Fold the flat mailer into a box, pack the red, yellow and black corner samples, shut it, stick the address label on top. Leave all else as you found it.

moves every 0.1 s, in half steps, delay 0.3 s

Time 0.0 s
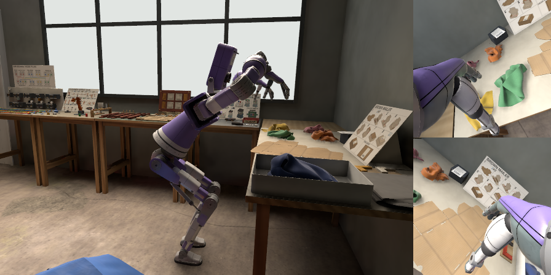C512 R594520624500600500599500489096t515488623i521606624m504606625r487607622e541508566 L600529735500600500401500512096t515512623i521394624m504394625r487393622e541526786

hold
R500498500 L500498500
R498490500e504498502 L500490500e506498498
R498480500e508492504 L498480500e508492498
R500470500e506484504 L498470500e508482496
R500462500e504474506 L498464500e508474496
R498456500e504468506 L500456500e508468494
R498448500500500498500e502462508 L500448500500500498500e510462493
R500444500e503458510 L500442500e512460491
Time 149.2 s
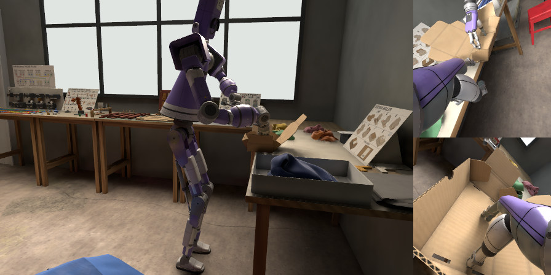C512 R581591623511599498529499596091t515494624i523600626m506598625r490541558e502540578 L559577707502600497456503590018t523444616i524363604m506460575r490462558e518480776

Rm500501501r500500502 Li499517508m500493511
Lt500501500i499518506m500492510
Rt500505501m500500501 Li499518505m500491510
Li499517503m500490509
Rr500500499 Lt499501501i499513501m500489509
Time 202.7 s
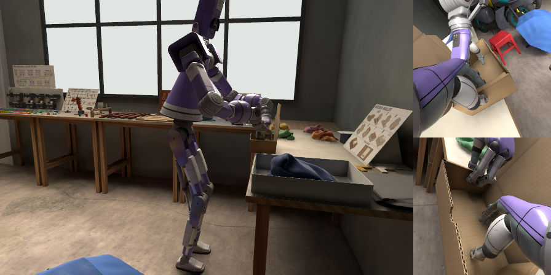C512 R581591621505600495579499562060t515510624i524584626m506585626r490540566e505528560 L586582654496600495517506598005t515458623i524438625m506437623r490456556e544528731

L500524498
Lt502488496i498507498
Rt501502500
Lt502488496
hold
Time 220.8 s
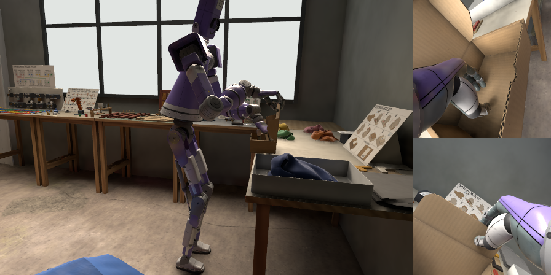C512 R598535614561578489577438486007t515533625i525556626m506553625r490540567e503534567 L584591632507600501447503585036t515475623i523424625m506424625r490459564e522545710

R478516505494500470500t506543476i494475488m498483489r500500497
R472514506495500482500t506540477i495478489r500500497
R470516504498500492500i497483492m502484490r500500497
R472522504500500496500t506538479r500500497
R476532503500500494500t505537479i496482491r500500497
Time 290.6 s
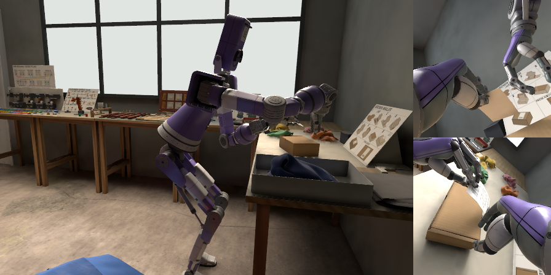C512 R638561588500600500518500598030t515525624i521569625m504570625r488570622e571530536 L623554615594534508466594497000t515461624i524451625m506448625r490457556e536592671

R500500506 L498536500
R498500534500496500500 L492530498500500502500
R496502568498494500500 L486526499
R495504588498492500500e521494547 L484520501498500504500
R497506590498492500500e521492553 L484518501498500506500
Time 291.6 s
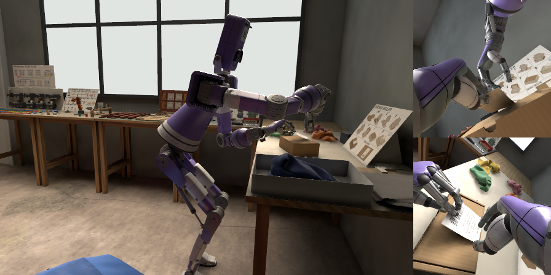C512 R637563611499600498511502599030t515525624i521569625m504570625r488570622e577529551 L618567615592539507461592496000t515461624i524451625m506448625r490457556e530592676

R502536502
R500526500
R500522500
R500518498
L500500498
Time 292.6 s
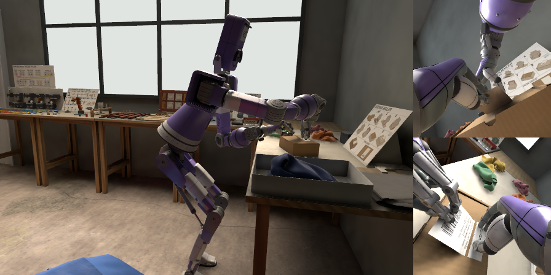C512 R637574617500600499510501600028t515524624i521567625m504567624r488570622e576535554 L617568615590542507458591496000t515461624i524450626m506449624r490457556e530592675

Rt499500501i500504502 Lt500497499i500501499m500501499
Rm500505503 Lt500501500i500499500m500499500
Ri500505502 Lt500501500i500498501m500498501
Rm500505502 Lt501501500i500496501m500497501
Ri500506501 Lt501501500i501495501m500497500
Rm500506502 Lt501505500i500491501m500494500r500501502
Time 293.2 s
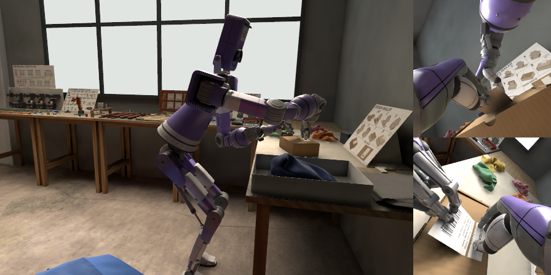C512 R637574616500600499510501600028t515525625i521567626m504568625r488570622e576535554 L617568614591542507458591496000t514463625i524451625m506449624r490457556e530592675

Lt501510499i501484500m500490500r500501505
Rt500499499i500506500 Lt501511499i500485500m500491501r500502506
Ri500507500 Lt502508499r500501506
Rm500506502 Lt502504500i500497500r500501505
Rt500499500
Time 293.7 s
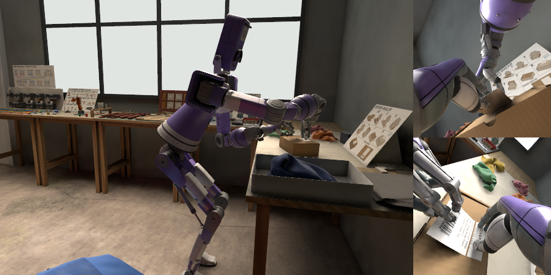C512 R637574616500600499510501600028t515525625i521568626m504569625r488570622e576535554 L617568614591542507458591496016t514472624i524441627m506439625r490458559e530592675

Lt502500500
Rt500503500i500501500m500502501 Lt502498500m501500500r500500501
Rt501507499i500497500m500499500 Lt502497500i500500499
Rt501512498i500495500m500498500 Lt501497500
Ri500495499m500498500 Lt501497501
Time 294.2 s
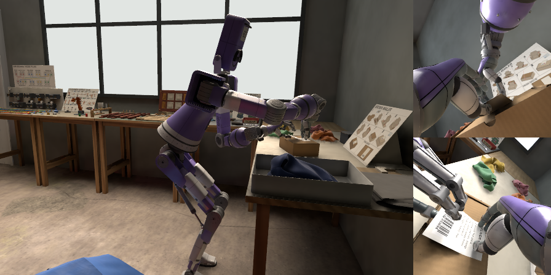C512 R637574616500600499510501600030t515524624i521570625m504569625r488570622e576535553 L617568614591542507458591496027t515478624i524436626m506436625r490460565e530592675

Rt500504499 L496502500
Rt499490502i500502501m500504501 L488502499t501498500
Ri500503502m500505502 L484502499
Rm500505502 L484502499t499498500
Rt500494501i500503501m500504502 L486504499t499498500
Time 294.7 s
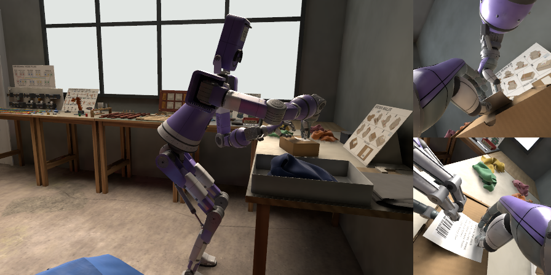C512 R637574617500600500510500600017t516534622i521567624m504566624r488570622e576535554 L616568615590542507458591496023t516474625i524436625m507436625r490460566e529592676

Rm500504502 L486504499
Rt500497500 L480502497
Ri500503501 L472504498500498502500
Rm500505502 L466504496
L462506496500500504500
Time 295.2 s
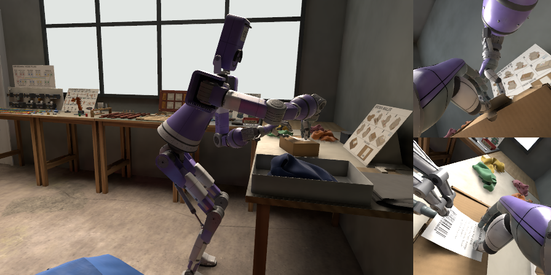C512 R637574617500600499510501600029t515525624i521568625m504568625r488570622e576535554 L612568614591542507458591496020t515471624i524436625m507436625r490460566e526592676

Rt500501500i500503501 L456516497500500506500
Rt500502500 L456524497500500508500
L472518498
Le496500504
Ri500504500m500505502
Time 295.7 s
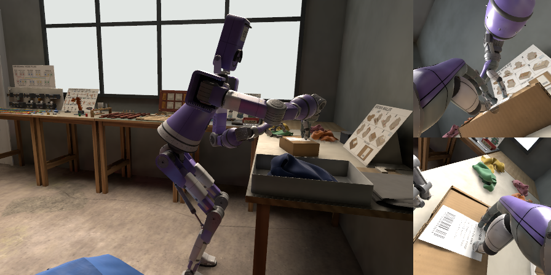C512 R637574616500600500510500600031t515523624i521569626m504569625r488570622e576535554 L601571613589545508455589496020t515471624i524436625m507436625r490460566e518592676

L502500500
L502506500498500504500
Rm499505502 L504528500499500516500
L508552500498500526500
R504516498 L514558501498500530500
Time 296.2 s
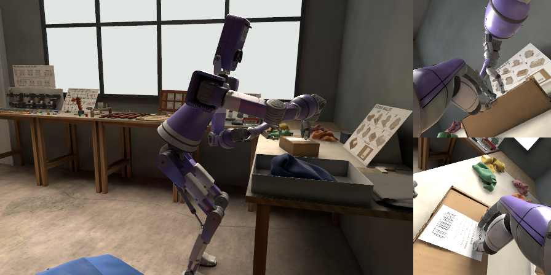C512 R637574616500600499510501600030t515524624i521569625m504569625r488570622e576535554 L599572613588546508454589496020t515471624i524436625m507436625r490460566e517592677

R506512498m500506503 L522548503497500524500
R508510498i501503501 L528528502499500514500e518502497
R510508497 L530512502e534502504
R508510498498500500500i500502501 L520502503500500502500e528500506
Rm499505502
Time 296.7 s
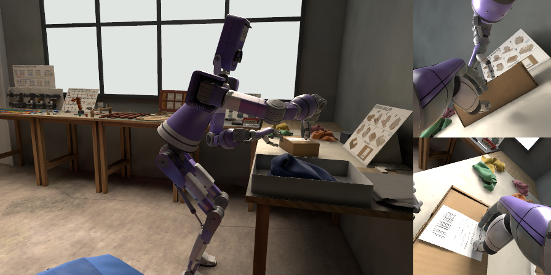C512 R637574616500600499510501600030t515524624i521570625m504569625r488570622e577534554 L601584613577563506437578495020t515471624i524436625m507436625r490460566e516592675

Ri499501501
hold
Ri499500500
R500510498
R488510497
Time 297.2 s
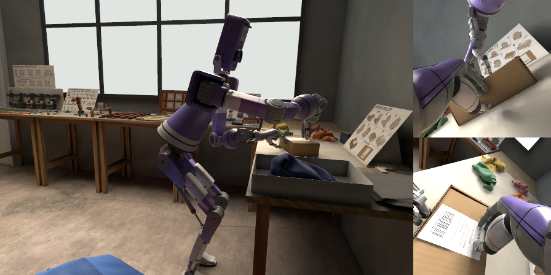C512 R638574616500600499509501600031t515524624i521571626m504570626r488570622e577534555 L604585613577564506436577495020t515471624i524436625m507436625r490460566e520592676

R476508495 Lm499499500
R464508494
R460508496i500499499m500502501
R460508496
R462508494m501501501 Lm500498500
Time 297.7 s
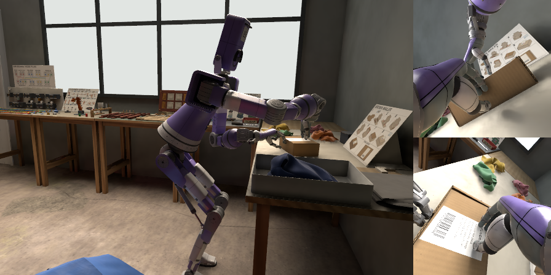C512 R635574616501600499510501600032t515524624i521570626m503572626r488570622e575536550 L604585613577564506436577495020t515471624i524436625m506437625r490460566e520592676

R462508494m501500501 Lm500498501
R462508494
R462508496m501500500
R462508494m501500500
R462506494 Lm501498501
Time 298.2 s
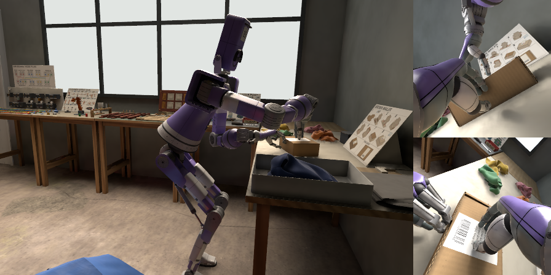C512 R625574615501600499510501600031t515524624i521569625m504571626r488570622e572539543 L604585613577564506436577495020t515471624i524436625m506436625r490460566e520592676

R464506494m500500501
R476506497
R490506499 Lm500497500
hold
hold
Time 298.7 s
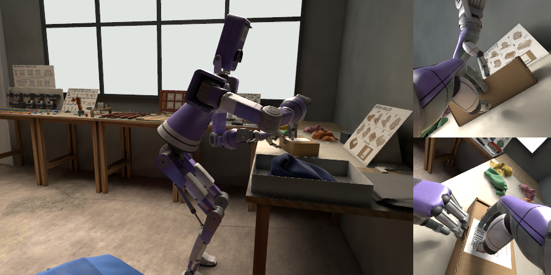C512 R616575614501600499510501600030t515524624i521569625m504569625r488570622e568542538 L604585614577564506436577495020t515471624i524436625m507436626r490460566e520592676

R498508498500500498500
R496510498500500494500m500502501
R496512496501500490500
R496514496501498490500
Ri501500501 Lm500498501
R498516498m500502501
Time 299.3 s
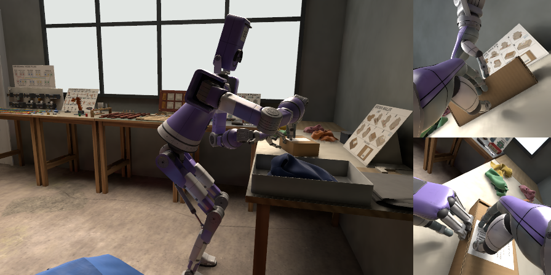C512 R616575615504600499510500600030t515524624i520569625m504568625r488570622e567543536 L604585613577564506436577495020t515471624i524436625m506436625r490460566e520592676

Rt501499500
Rm500501500
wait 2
R498492496t501493500i501507500m500505499r500506500 L486502499t500506500i500494500m500492500
R500466494498502502500t501486500i501515500m500510499r500512500 L470498498t500512500i500488500m500485500
R503440484500506502500t500484500i501518499m500512499r500514500 L460484494t500516500i500484500m500483499
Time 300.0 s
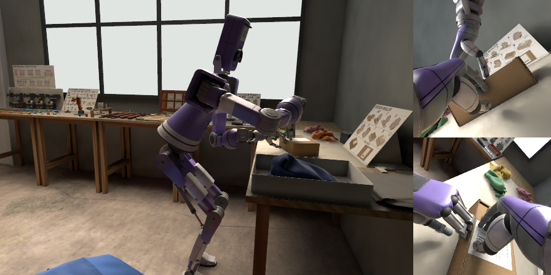C512 R615575615508600501509498600031t515524624i521569625m504571626r488570622e566543535 L604585613577564506436577495020t515471624i524436625m506435625r490460566e520592676

R504432468502512504500t500491500i500509500m500509500 L459468492500500498500t500514500i500486500m500488500
R507442442506520506500i499502500 L471452490500500494500
R509456421508528508500 L483444491
R509466407510532507500t500501500e458486434 L494460494502500496500
R506468403510532505500i500499500 L498484498t500501500
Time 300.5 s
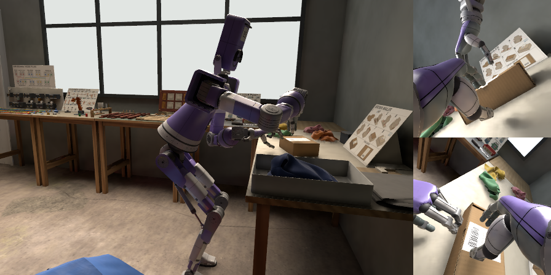C512 R616562608505600502517497598061t515509624i521586625m504584625r488585622e566538531 L596579612578563506437578495058t515489624i524417625m506416625r490460566e514592674

R502468404508532504500
R498470404508534502500 L500500500
R494472400508534498500
R493476406506532496500
R495486440504520498500
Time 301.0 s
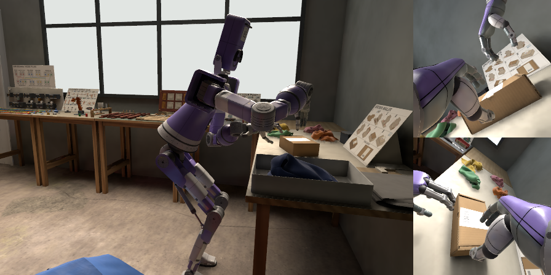C512 R617554584503600509545490589060t515509624i521584625m504584625r488585622e553535515 L595574612579561507439579495060t515491624i524416625m506415625r490460566e514592672

hold
R500502500
hold
B499500500
B491500500
